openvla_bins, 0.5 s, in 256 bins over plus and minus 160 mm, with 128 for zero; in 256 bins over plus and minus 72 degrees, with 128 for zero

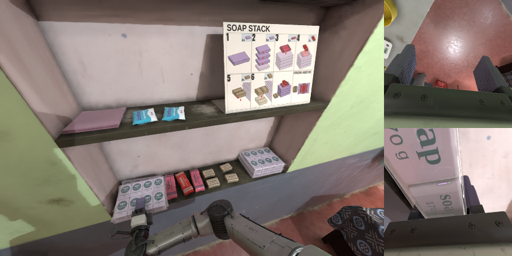R -236 358 603, -26 -51 82, -1 -85 -52, 40. L -506 316 74, 0 84 55, 74 -37 57, 94. Head -42 33. Camera 714, 0 -84 -54

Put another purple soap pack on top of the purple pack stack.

229 105 147 128 128 128 72 128 128 128 128 128 128 255 128 128
